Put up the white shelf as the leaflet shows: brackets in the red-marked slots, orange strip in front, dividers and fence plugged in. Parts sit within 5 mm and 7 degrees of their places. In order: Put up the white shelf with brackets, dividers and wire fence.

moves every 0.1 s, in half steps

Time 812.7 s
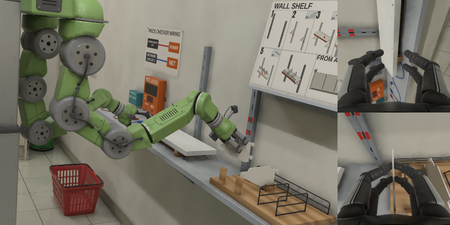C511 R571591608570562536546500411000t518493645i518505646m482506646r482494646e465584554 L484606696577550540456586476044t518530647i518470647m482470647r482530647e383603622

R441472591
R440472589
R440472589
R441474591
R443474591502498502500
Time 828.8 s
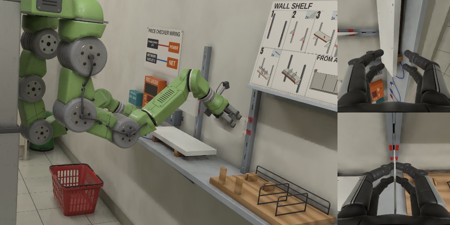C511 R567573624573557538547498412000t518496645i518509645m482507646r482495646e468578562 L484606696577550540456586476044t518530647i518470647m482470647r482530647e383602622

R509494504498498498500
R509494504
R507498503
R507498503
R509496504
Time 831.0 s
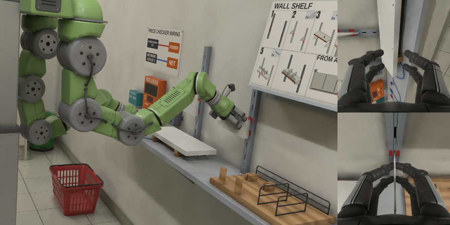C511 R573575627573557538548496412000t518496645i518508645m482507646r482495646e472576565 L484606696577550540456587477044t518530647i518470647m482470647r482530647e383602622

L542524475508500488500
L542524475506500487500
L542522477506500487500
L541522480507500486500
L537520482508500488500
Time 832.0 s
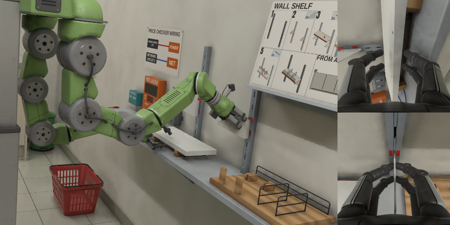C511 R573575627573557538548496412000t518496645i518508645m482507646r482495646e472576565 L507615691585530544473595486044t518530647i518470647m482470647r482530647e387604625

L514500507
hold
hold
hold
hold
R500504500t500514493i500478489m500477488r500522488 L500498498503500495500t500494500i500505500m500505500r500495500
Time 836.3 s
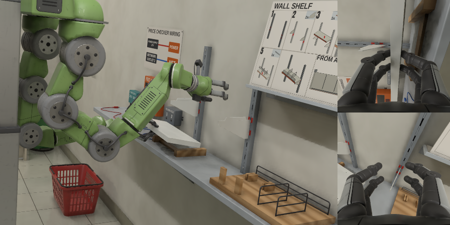C511 R547548615566524571574470440050t518467647i518533646m482533646r482467647e455586548 L491603689594498533502600500012t519520644i518491648m482491647r482520643e376605616

R480488494503460463500 L427442492504522489500i500543465m500543466r500464484
R481488496505460462500 L423444493504524491500
R481490498505462462500 L425442492504524489500
R482492502502462461500 L429440494502526489500
R482492504502460461500 L435436492502528491500t500475490i500544464m500543465
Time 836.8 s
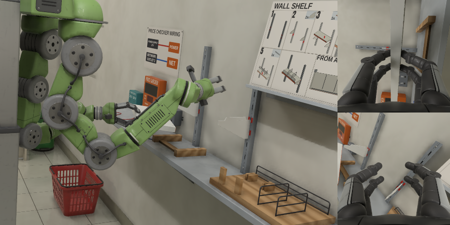C511 R541545615541502591576444467050t518467647i518533646m482533646r482467647e456591544 L471588686599492511508600500012t519520644i518491648m482491647r482520643e377604609

R483494505502460461500 L441430491502528491500
R481494506502460461500 L451424489501530494500m500543464r500465485
R479494508502460461500 L463418487501532494500
R480494512503460463500 L477412486499534496500i500544463
R479496516503460463500 L493412485499536496500
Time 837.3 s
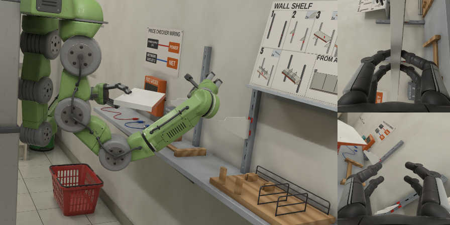C511 R535543618504490599559420490050t518467647i518533646m482533646r482467647e467591545 L461567682598490482510599498013t519520644i518491648m482492647r482520643e383604621

R479496518502460461500 L513416481499540496500
R478498521502460461500 L533428479500544498500t500475490i500544462m500544463
R476498523500460461500 L551440478500544498500
R476498523501462463500 L565454477497544496500
R478498523501462463500 L571464478497542496500
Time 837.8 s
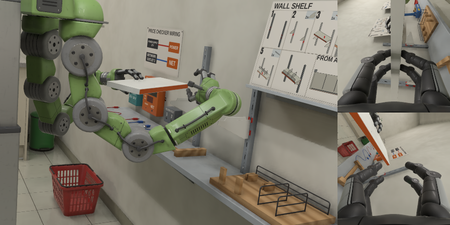C511 R528543624465494593527404504050t518467647i518533646m482533646r482467647e482584550 L473551675583489445509599494013t519520644i518491648m482492647r482520643e393600647

R478498521501464465500 L569472480498538498500i500545461r500465486
R479496518502468469500 L562476482500532498500
R481496516501472473500 L554480483500528498500
R484496513500478478500 L544482485498524498500
R488496511500482482500 L534484487498518498500
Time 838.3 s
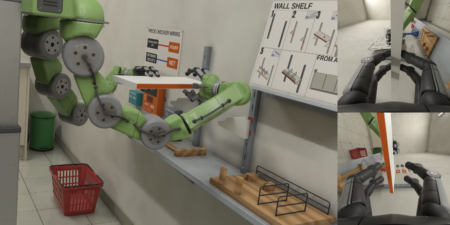C511 R524543628443504582502400506050t518467647i518533646m482533646r482467647e493575557 L487547671565489425507599492013t519520644i518491648m482492647r482521644e409591661

R489498506500488488500 L522488489498512498500t500476491i500545460m500544462r500465486
hold
hold
hold
L498496498497498496500
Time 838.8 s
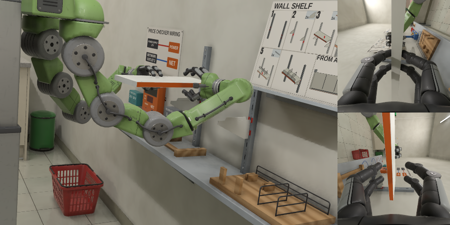C511 R522543629439507579496400506050t518467647i518533646m482533646r482467647e495573558 L490546669561489422506599492013t519521645i518492647m482492647r482521644e412588663

hold
L498496498495500497500
L498496498
hold
hold
Li500544460m500543461r500465486
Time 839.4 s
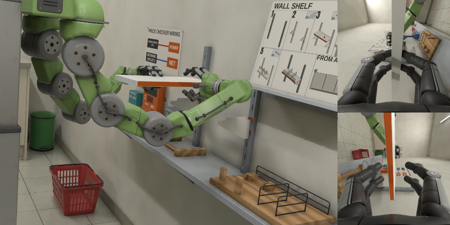C511 R522543629439507579496400506050t518467647i518533646m482533646r482467647e495573558 L491546670562488422507599490013t519521645i518492647m482492647r482521644e412589663

R495496497
hold
hold
hold
hold
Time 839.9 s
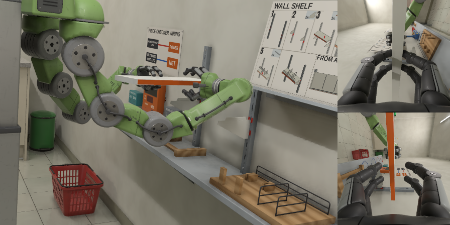C511 R522543629439507579496400506050t518467647i518533646m482533646r482467647e495573558 L491546670562488422507599490013t519522645i518493647m482493647r482522645e412589663

hold
hold
R482504522500498500500t500505500i500495500m500495500r500506500
R468510545498494500500
R461512553496494501500t500505500i500495500m500495500r500506500
R463510548t500506500i500495500m500495500r500506500
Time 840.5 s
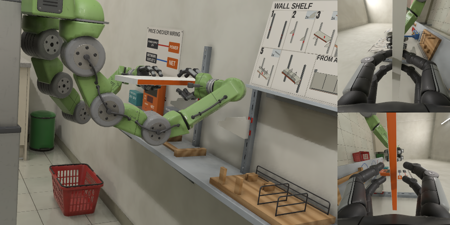C511 R516545639436508576496400508039t518473647i518528646m482528646r482474647e492573563 L491546670562488422507599490013t519522645i518493647m482493646r482522645e412589663

R465506540t500506500i500495500m500495500r500506500
R469502531t500506500i500495500m500495500r500506500
R481500516t500506500i500495500m500496500r500506500
Rt500506500i500495500m500496500r500506500
Rt500506500i500495500m500496500r500506500 Li500544459m500543461r500464486
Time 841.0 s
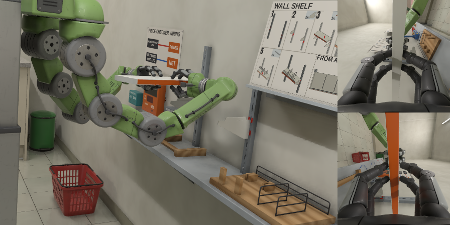C511 R511546645436508576496400508022t518483647i518521646m482521646r482483647e489575566 L490546670562488422507599490013t519522645i518493647m482493646r482522645e412589663

Rt500506500i500495500m500496500r500506500
Rt500506500i500495500m500496500r500506500
Rt500500499i500501500m500501500r500503499
Rt500512494i500483493m500483493r500517492
Rt500523488i500467483m500467484r500531482
Rt500530483i500457473m500457474r500541472
hold
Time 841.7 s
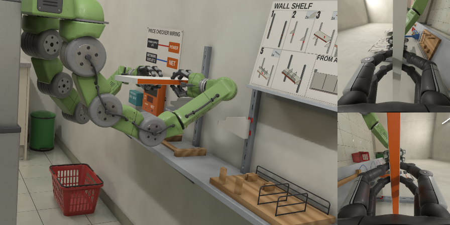C511 R511546645436508576496400507013t518488646i518517646m482517646r482488646e489575566 L491546670562488422507599490013t519523646i518494646m482494646r482523645e412589663

Rm500459475r500540473
Rt500528483
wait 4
R500498498
hold
hold
hold
R499500496502500502500 L497498496500500500500t500486496i500526483m500525484r500480495
R499500496507500505500 Lt499500500i500501500m500501500r500499500
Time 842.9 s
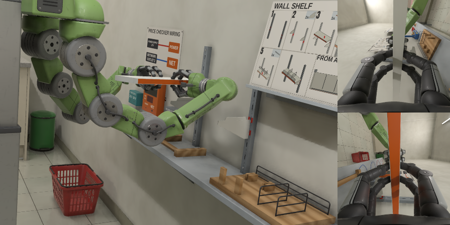C511 R511546645436507576497400507013t518488646i518517646m482517646r482488646e489575566 L491546670562489422506599491013t519523646i518494646m482494646r482524646e412589663

R499500496507500507500 L498498498t500501500i500499500m500499500r500501500
R497498496507500507500 Lt500501500i500498500m500498500
R498496498509500506500 Lt500501499i500498499m500498499r500500499
R498496498509500506500 Lt500502500m500498500r500501500
R495498497507500505500 L497500496t500509500i500488500m500488500r500508500
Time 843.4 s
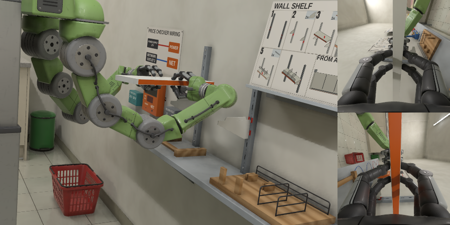C511 R511547645436499576502400500013t518489645i518518646m482517646r482488646e488578565 L491546670562488422507599490020t518526646i518490646m482491646r482526646e412589663

R497498496505500505500 L496500499t500514500i500477500m500477500r500514500
R498496498505500503500 L487500509t500517500i500472500m500472500r500517500
Rt500527485i500457473m500458474r500538475 L480500520t500517500i500474500m500473500r500518500
L475502527t500518501i500478500m500477500r500518501
R497494496502502502500 L471498530t500516500i500480500m500480500r500518500
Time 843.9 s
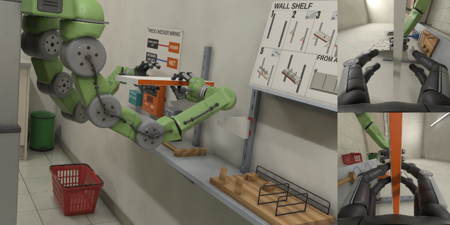C511 R511547645436496576504400498013t518489645i518518646m482518646r482489645e487578565 L488546673562488422507599490073t518548646i518459647m482459647r482547646e410588664

R495496495502512502500 L473486526494498511500t500516500i500481500m500481500r500518500
R491500494504522501500 L476472521486494523500t500511500r500511500
R486500493504528501500 L474464522482492532500r500504500
R486500493506534501500 L472460524479492537500t500499500r500498500
R487502494506536501500 L471456528477490537500t500496500r500497500
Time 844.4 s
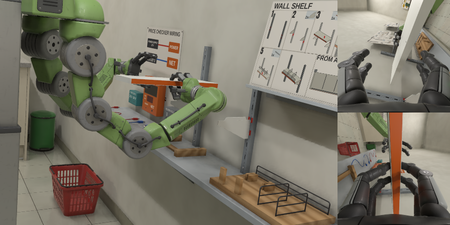C511 R510548644450495587503400497013t518489645i518518646m482518646r482489645e477586559 L481541681567492426489597479114t518568647i518438647m482438647r482566647e407585669

R487504496504536501500 L471458528477490537500t500496500
R487504498504536501500 L473458528477490537500
R487504498506536501500t500526485i500457471m500458472 L473458528477490537500
R487502498506538501500 L477464527476488535500
R488502500506538501500 L480468524476488531500
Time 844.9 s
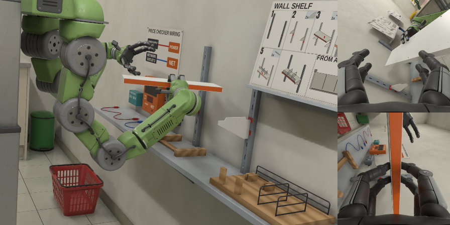C511 R508550645487493599501400493013t518489645i518518646m482518646r482489645e459595551 L474529690576503435457578454110t518563647i518438647m482437647r482563647e405578677

R488502502506536501500 L488476521475486527500
R491502504504536499500 L493484518476484523500
R491500506504538499500 L497488515477484519500
R492500510504538499500 L499490515477484517500
R494500511504536499500 L501494514475482517500
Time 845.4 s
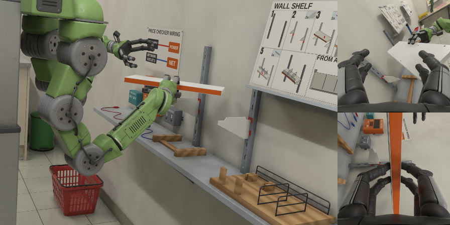C511 R507551647522492597498400492013t518489645i518518646m482518646r482489645e443597544 L472525697583506445451554432110t518563647i518438647m482437647r482563647e402576680

R496502511502536500500 L503496514475482517500
R502502512502538500500 L505496513477482517500
R507502513504536499500 L502494512476480515500
R511504516504536499500 L503494514476480515500
R518504517502536498500t500526486r500537476 L505496513477482517500
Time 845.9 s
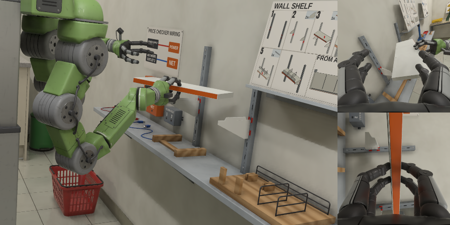C511 R510553651554492584496400493013t518489645i518518646m482518646r482489645e439596542 L473525702591509458458528414110t518563647i518438647m482437647r482563647e401577679

R527504515502538498500 L504498511475482517500
R536508515504538499500 L508502509475480517500
R544510516504538499500e512502530 L514516499476480515500e506520491
R547510513502536498500 L520536486480484514500
R545510511502532498500 L524552469489492508500
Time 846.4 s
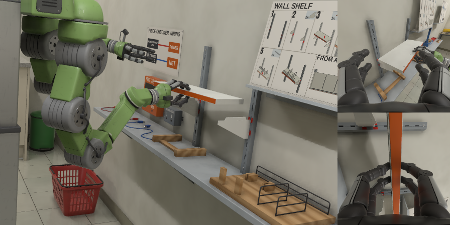C511 R521557655579491561493400495013t518489645i518518646m482518646r482489645e443595553 L477529704595515472471502404110t518563647i518438647m482437647r482563647e402580676

R538510509504526497500 L530564455496498503500
R531516502502518498500 L531568453
R524520499502512498500 L529566453
R520524498504508497500 L524556458
R514524497 L518544466500500500500
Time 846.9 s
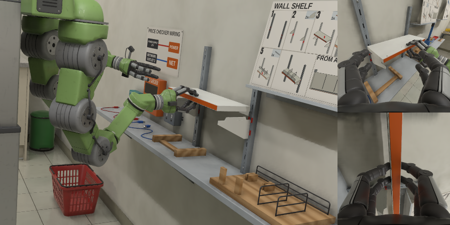C511 R529562656587490548491400495013t518489645i518518646m482518646r482489645e446596560 L485546694595516472472500404110t518563647i518438647m482437647r482563647e402591661

R507512496502502498500 L508524480
Rt500525486i500456470r500537477 L502506491
hold
hold
hold
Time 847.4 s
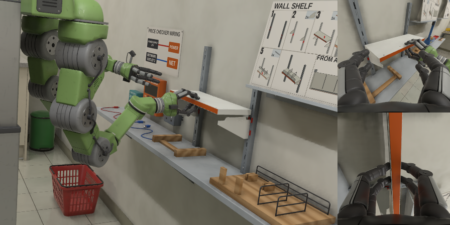C511 R531565656588490547491401495013t518489645i518518646m482518646r482489645e446596560 L487550691595516473472500404110t518563647i518438647m482437647r482563647e402593658

hold
R499494496 L499498496
R499492496
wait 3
Rt500525487m500457471r500537478
hold
hold
R502500498501498496500
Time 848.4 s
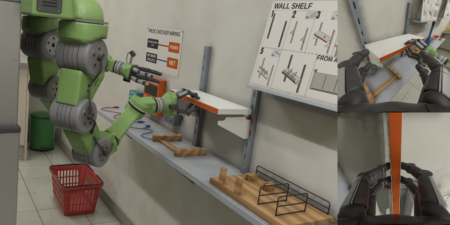C511 R531565656588490547491401495013t518488645i518517646m482517646r482488646e447596560 L487550691595516473472500404110t518563647i518438647m482437647r482563647e402593658

R505506497503496493500
R505510497503496495500
R504508497501496496500
R500510498
R499512496502500498500
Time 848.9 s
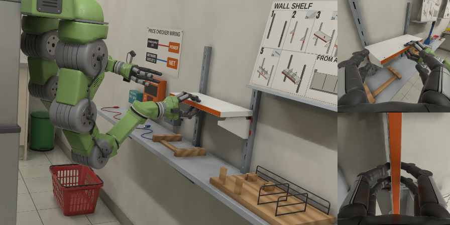C511 R532568657586488549489401495013t518488646i518517646m482517646r482488646e446597558 L487550691595516473472500404110t518563647i518438647m482437647r482563647e402593658

R499510496
R499506496
R499502496500500500500
hold
R500498498500500500500
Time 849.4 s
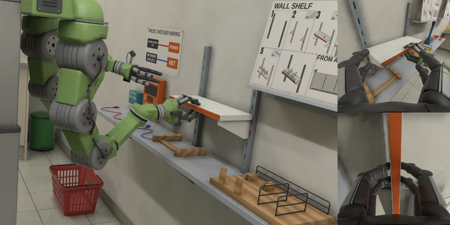C511 R532571656586489549490401495013t518488646i518517646m482517646r482488646e446598558 L487550691595516473472500404110t518563647i518438647m482437647r482563647e402593658

hold
R500496498500500500500
R499496496i500456469r500537478
hold
R499496496502500500500
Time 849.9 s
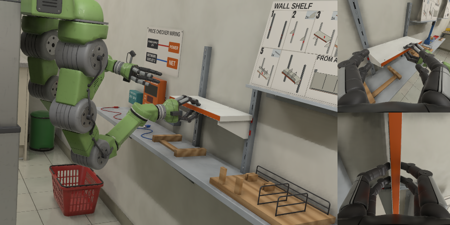C511 R533571657586490549491400496013t519488646i518517646m482517646r482488646e446597558 L487550691595516473472500404110t518563647i518438647m482437647r482563647e402593658

hold
hold
L499498496
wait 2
Rt500519491i500465479m500466480r500529485
Rt500507497i500487495m500487495r500511496
Rt500499500i500501500m500501500r500500501
Rt500499500r500499500
Rt500499500i500502500m500502500
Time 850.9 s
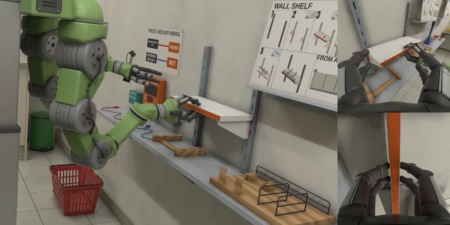C511 R533571656586490549491400495018t519485646i518519647m482519646r482485647e446597558 L487550691595516473472500404110t518563647i518438647m482437647r482563647e402593658

R500496498t500499500i500502500m500502500r500499499
Rt500495499i500505500m500505500r500495499
Rt500492500r500492500
Rt500492500i500502500m500502500r500492500
Rt500497500r500496500
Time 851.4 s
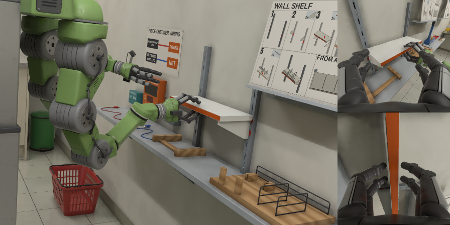C511 R533571657586490549491401495031t519476646i518523647m482523646r482476646e446597558 L487550691595516473472500404110t518563647i518438647m482437647r482563647e402593658

Rr500499500
Rt500501500r500501500
R499498496
hold
R497496496
hold
R493498493
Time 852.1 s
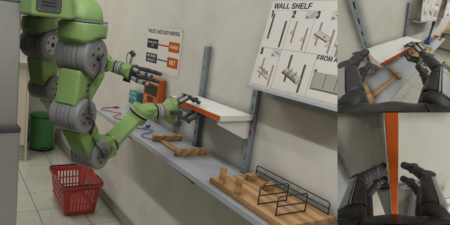C511 R532570656586490549491401495030t518477646i518523647m482523646r482477646e446597558 L487550691595516473472500404110t518563647i518438647m482437647r482563647e402593658

R476498484
R460498475
R455496458505504507500
R462494442513510516500
R489494433523518524500
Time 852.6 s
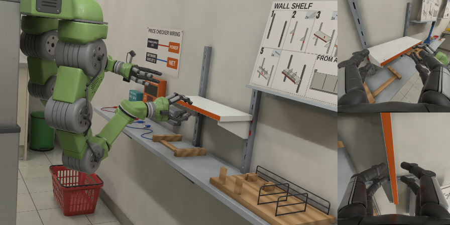C511 R523570646589494545499401489030t519477646i518523647m482523646r482477646e442599550 L487550690595516472472500404110t518563647i518438647m482437647r482563647e402593658

R518492427529524531500
R534492424531526535500
R536492424532524537500
R536490424534524536500
R535492420534526536500
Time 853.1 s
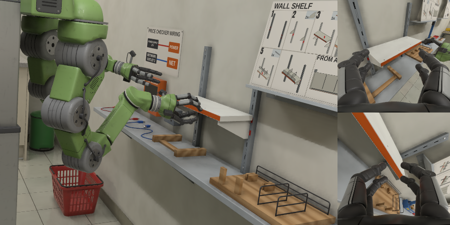C511 R532569625596515526525413458030t519477646i518523647m482523646r482477646e442597549 L487550691595516473472500404110t518563647i518438647m482437647r482563647e402593658

R539496417532524537500
R542498412534522538500
R544504406534520536500
R546510403533516534500
R546514403533512530500
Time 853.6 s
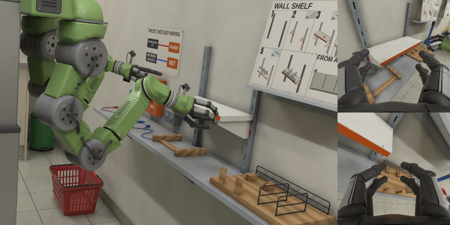C511 R544571600590540518540442429030t519477646i518523647m482523646r482477646e445594548 L487550691595516472472500404110t518563647i518438647m482437647r482563647e402593658

R546518403530510527500
R546524405529506523500
R546528405529504521500
R548530405528502519500
R548532405526502517500
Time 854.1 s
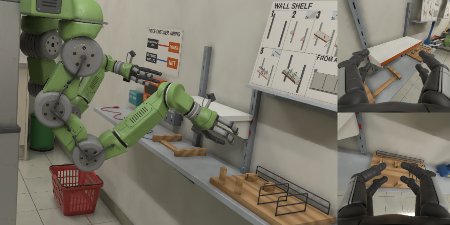C511 R556578577582551526546470416030t519477646i518523647m482523646r482477646e447593543 L487550690595516473472500404110t518563647i518438647m482437647r482563647e402593658

R546532405526502517500
R547532407526502517500
R548532413524502516500
R550534421519502513500
R549534437512502508500
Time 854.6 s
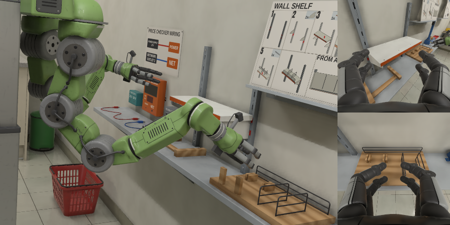C511 R570587554574556538547497412030t519477646i518523647m482523646r482477646e457591538 L487550690595516473472500404110t518563647i518438647m482437647r482563647e402593658

R544532453505502503500
R537526468
R528522476
R514510487
hold
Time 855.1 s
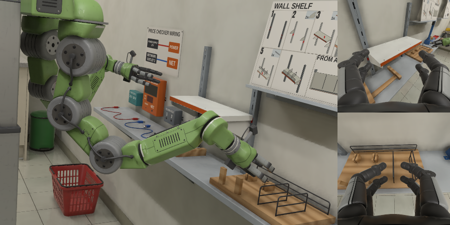C511 R579594545573556539547500412030t519477646i518523647m482523646r482477646e464590535 L487550690595516473472500404110t518563647i518438647m482437647r482563647e402593658

R498498500500500500500
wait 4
R498500500
R496502503
hold
hold
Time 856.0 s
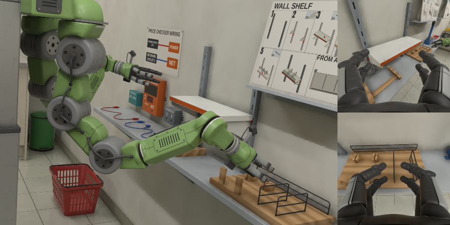C511 R579595546573556539547500412030t519477646i518523647m482523646r482477646e464590535 L487550690595516473472500404110t518563647i518438647m482437647r482563647e402593658

hold
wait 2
R511514504t500504500i500495500m500495500r500504500
R525530511502500498500
R529536515t500504500i500495500m500495500r500504500
R529538515t500504500i500495500m500495500r500504500
